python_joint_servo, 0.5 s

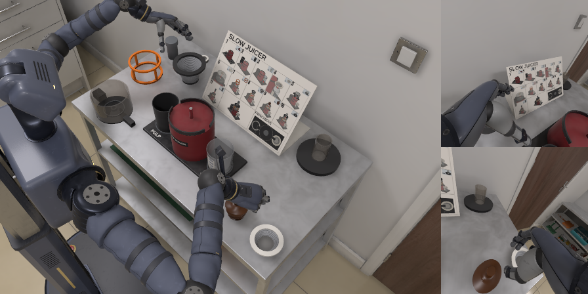R joints 73 81 -77 132 45 -79 98, 472 -342 147, 16 15 -98, 79 -61 4, 43, tips 15 18 124, 24 76 125, 6 76 125, -10 40 66, -22 39 59. L joints 62 58 -37 95 88 -68 42, 597 256 290, 0 -64 -76, -100 0 0, 96, tips 15 12 123, 21 -106 124, 4 -106 125, -13 -107 122, -28 -104 102. Torso joints 635. Base. Camera 34 -786 1245, 35 48 -80, 81 -59 1
right.servo_j([1.271, 1.407, -1.346, 2.308, 0.794, -1.376, 1.705])
right.gripper.move(0.043)
right.move_thumb(0.015, 0.018, 0.124)
right.move_index(0.024, 0.076, 0.125)
right.move_middle(0.006, 0.076, 0.125)
right.move_ring(-0.010, 0.040, 0.066)
right.move_little(-0.022, 0.039, 0.059)
left.servo_j([1.084, 1.018, -0.651, 1.664, 1.539, -1.180, 0.727])
left.gripper.move(0.096)
left.move_thumb(0.015, 0.012, 0.123)
left.move_index(0.021, -0.106, 0.124)
left.move_middle(0.004, -0.106, 0.125)
left.move_ring(-0.013, -0.107, 0.122)
left.move_little(-0.028, -0.104, 0.102)
torso.move(0.635)
base.move(0.000, 0.000, 0.000)

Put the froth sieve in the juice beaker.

right.servo_j([1.128, 1.414, -1.447, 2.284, 0.552, -1.505, 1.801])
right.move_ring(-0.010, 0.040, 0.065)
right.move_little(-0.021, 0.039, 0.059)
